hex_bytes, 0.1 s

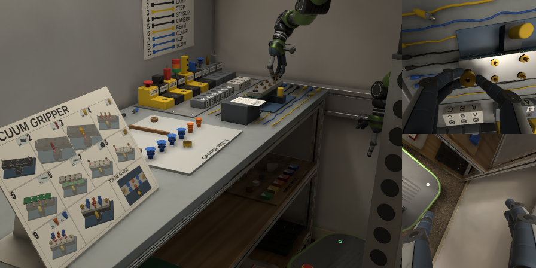R 703 719 1863, -14 87 48, -4 -49 87, 126, tips 0 -75 146, 12 74 147, -12 74 147. L 332 478 2029, 0 100 0, -69 0 -73, 19, tips 0 19 146, 12 -17 147, -12 -19 147. Base. Camera 1440, 0 35 94, 100 -1 0

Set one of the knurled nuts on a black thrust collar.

8008008008008008000008008008008008008008008008008087F68007FF806A8EF6F800800800800800800800800800800800800
